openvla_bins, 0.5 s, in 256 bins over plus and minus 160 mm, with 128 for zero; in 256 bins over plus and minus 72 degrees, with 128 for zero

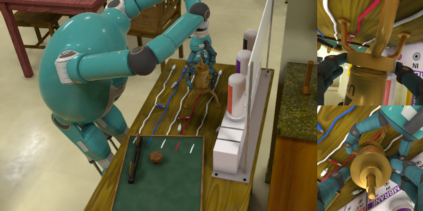R 167 -149 1578, 9 77 63, 82 -41 39, 61, tips 0 -40 146, 12 38 147, -12 38 147. L 175 -86 1634, -2 91 -42, 100 4 3, 71, tips 0 42 147, 12 -40 149, -12 -51 147. Base. Camera 1046, -9 -78 -62

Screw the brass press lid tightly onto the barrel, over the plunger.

128 128 128 135 191 178 81 128 153 120 128 110 123 128 110 123 128 128 128 128 128 128 113 128 128 128 128 128 128 128 128 128 128 128 128
